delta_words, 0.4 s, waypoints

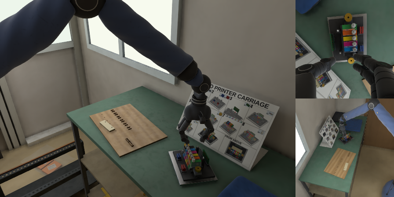R 203 623 792, -1 100 0, -100 -1 0, 48, tips 0 -37 177, 15 33 177, -15 35 178. Base. Camera 736, 0 47 88, 100 1 0

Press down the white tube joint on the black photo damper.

R left 8 up 6 near 2 tipaway 0 open 3t500500500i500505502m500501500 B500500500
